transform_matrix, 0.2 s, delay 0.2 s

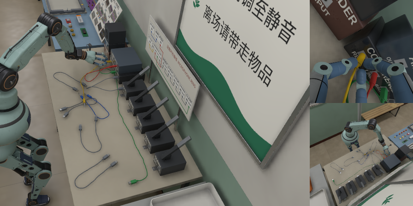R 592 361 49, 92 1 -40, 20 -87 45, 12, tips 0 -16 146, 11 7 146, -12 7 146. Base. Camera 128 -1348 1358, 34 64 -69, 93 -35 13
matrix: 0.346 0.202 0.916 0.592 0.495 -0.869 0.005 0.361 0.797 0.451 -0.400 0.049; gripper: 0.012; thumb: 0.000 -0.016 0.146; index: 0.011 0.007 0.146; middle: -0.012 0.007 0.146
base: 0.000 0.000 0.000

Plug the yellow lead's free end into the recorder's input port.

matrix: 0.412 0.129 0.902 0.551 0.457 -0.886 -0.082 0.343 0.788 0.446 -0.424 0.076; gripper: 0.033; thumb: 0.000 -0.024 0.147; index: 0.020 0.012 0.147; middle: -0.021 0.012 0.147
